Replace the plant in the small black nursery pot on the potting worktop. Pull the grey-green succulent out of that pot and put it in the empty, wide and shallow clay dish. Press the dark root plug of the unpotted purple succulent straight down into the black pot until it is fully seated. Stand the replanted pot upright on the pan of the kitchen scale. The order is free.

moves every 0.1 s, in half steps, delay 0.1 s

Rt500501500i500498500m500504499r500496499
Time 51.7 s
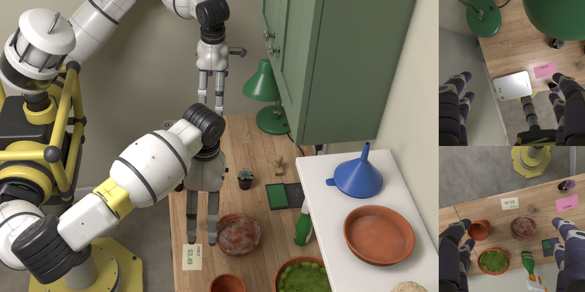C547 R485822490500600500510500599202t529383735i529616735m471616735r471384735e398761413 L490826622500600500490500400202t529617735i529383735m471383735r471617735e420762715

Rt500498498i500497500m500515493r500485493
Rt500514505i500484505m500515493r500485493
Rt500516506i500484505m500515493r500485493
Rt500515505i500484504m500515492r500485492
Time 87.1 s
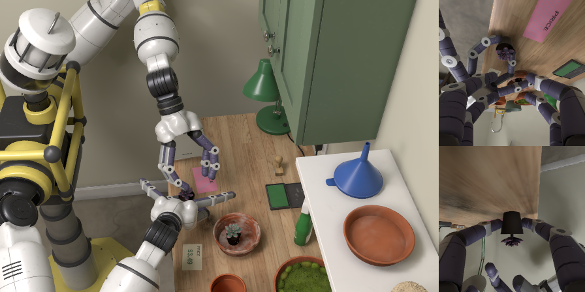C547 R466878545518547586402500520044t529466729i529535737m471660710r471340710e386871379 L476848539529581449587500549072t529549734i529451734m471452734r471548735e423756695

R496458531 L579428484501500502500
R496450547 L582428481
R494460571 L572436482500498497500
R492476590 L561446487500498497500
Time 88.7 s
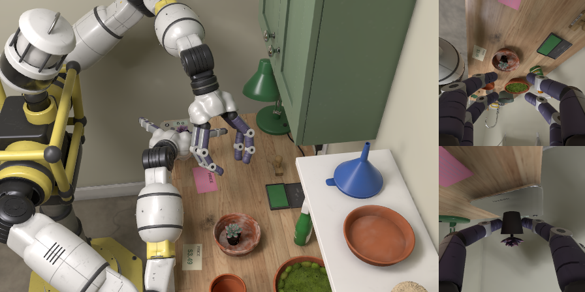C547 R459869614517548586402500520044t529466729i529535737m471660710r471340710e442880434 L502823534528583451587500549072t529549734i529451734m471452734r471548735e430762682

R500524497
R500518497
R500510500
R500504500
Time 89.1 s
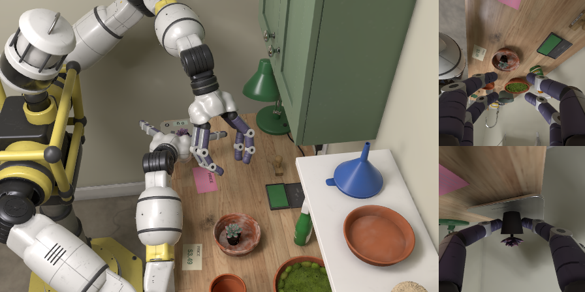C547 R459873614518547586402500520044t529466729i529535737m471660710r471340710e441883435 L502823534528583451587500549072t529549734i529451734m471452734r471548735e430762683

hold
hold
R500502500t500490501i500509500
Rt500481503i500513503
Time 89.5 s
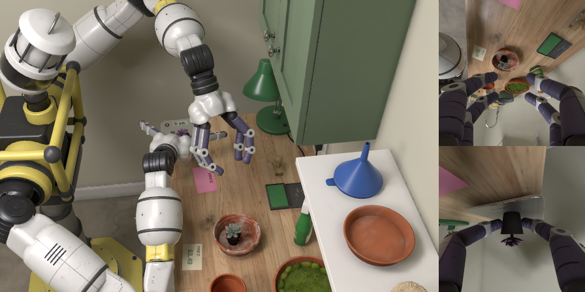C547 R459873614518547586402500520044t529466729i529535737m471660710r471340710e440884434 L502823534528583451587500549072t529549734i529451734m471452734r471548735e430762683

Rt500481503i500513503
Rt500478503i500513502
Rt500474503i500507499
Rt500474502i500505498
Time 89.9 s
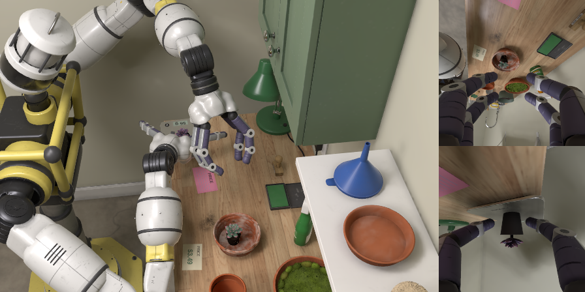C547 R459874614518547586402500520085t529440733i529550740m471660710r471340710e440884434 L502823534528583451587500549072t529549734i529451734m471452734r471548735e430763683

Ri500505498
Rt500494499i500506498
Rt500501499i500507499
Rt500503499i500508499
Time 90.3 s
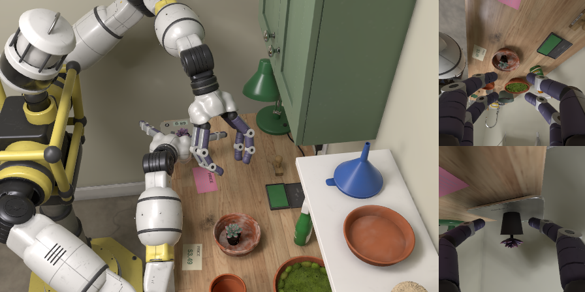C547 R459874614518547586402500520112t529419734i529557738m471660710r471340710e440884434 L502823534528583451587500549072t529549734i529451734m471452734r471548735e430763683

Rt500503499i500509499
Rt500503499i500509499
R499498498i500509499
R498488491t500502499i500509499
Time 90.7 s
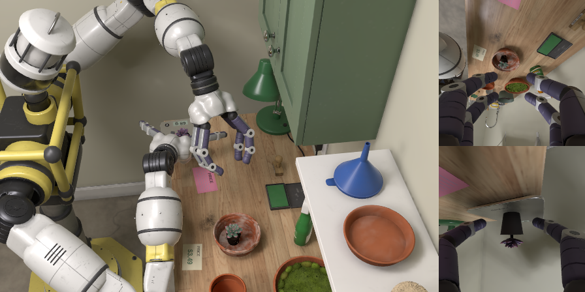C547 R459874614518547586402500520117t529423733i529566737m471660710r471340710e440884434 L502823534528583451587500549072t529549734i529451734m471452734r471548735e430763683

R497472480i500509498
R494452467t500501499i500507499
R491434456t500502499i500504499
R489420450t500499499
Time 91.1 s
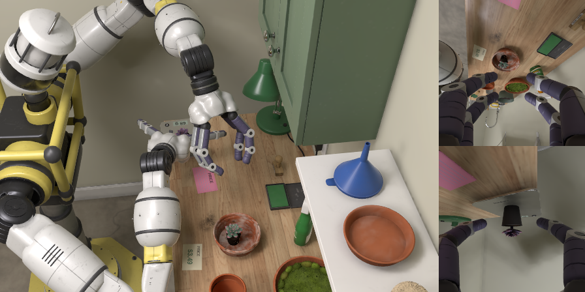C547 R458866608518547586402500521126t529425731i529576735m471660710r471340710e440880431 L502823534528583451587500549072t529549734i529451734m471452734r471548735e430763683

R489412450t500499499
R493416455t500500499
R492424461t500502499
R493446472t500502499
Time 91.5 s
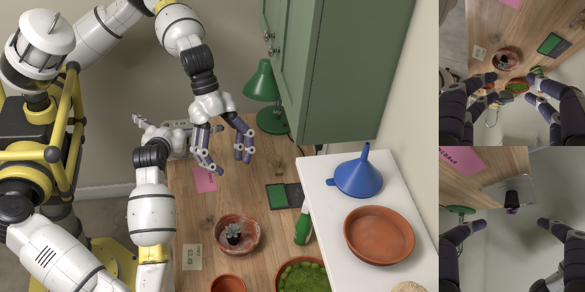C547 R456848598518547586402500521127t529425730i529577735m471660710r471340710e439868424 L502823534528583451587500549072t529549734i529451734m471452734r471548735e430763683

R496464482t500499499
R499482493t500499499
R500494497t500500499
Rt500502499
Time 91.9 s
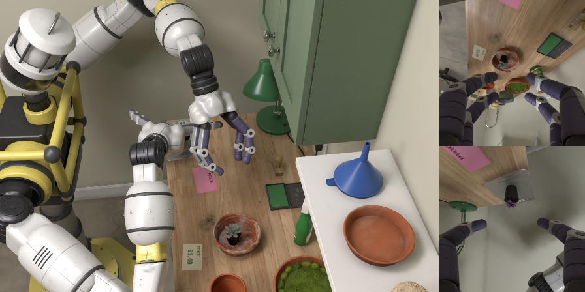C547 R455841594518547586402500520127t529425729i529577735m471660710r471340710e439863421 L502823534528583451587500549072t529549734i529451734m471452734r471548735e430763683

Rt500503499
Rt500504499
hold
Rt500500499
Rt500500499
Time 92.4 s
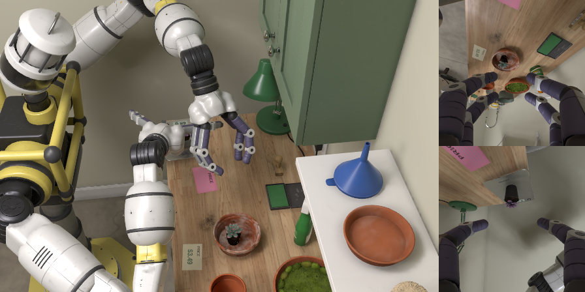C547 R455841594518547586402500520122t529430728i529577735m471660710r471340710e439863421 L502823534528583451587500549072t529549734i529451734m471452734r471548735e430763683

Rt500500499
Rt500502499
Rt500503499
Rt500504499
Rt500502500
Rt500500501
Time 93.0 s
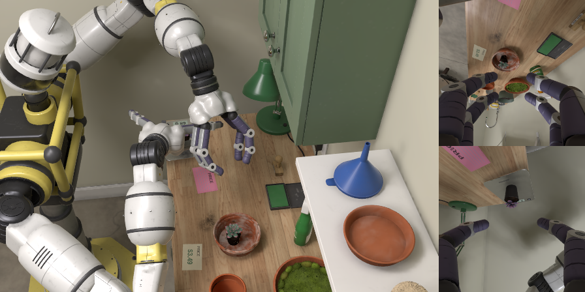C547 R455841594518547586402500520119t529433726i529577735m471660710r471340710e439863421 L502823534528583451587500549072t529549734i529451734m471452734r471548735e430763683

Rt500498502
Rt500499501
Rt500501499
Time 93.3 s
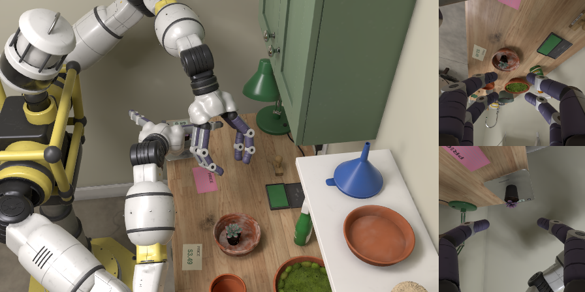C547 R455841594518547586402500520119t529433727i529577735m471660710r471340710e439863421 L502823534528583451587500549072t529549734i529451734m471452734r471548735e430763683

Rt500500499
Rt500501499
Rt500501499
Rt500501500
Rt500499501
Rt500498502
Rt500499501
Rt500501499
Rt500500499
Rt500501499
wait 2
Rt500499501
Rt500498502
Rt500499501
Rt500501499
Rt500500499
done
